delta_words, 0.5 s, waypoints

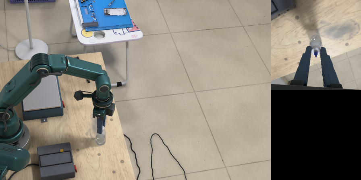R -8 1293 944, 0 100 0, 28 -1 96, 20. Camera 1383, 7 75 66, 100 -9 0

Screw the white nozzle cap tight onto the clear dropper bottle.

R left 1 down 10 cw 64 close 20
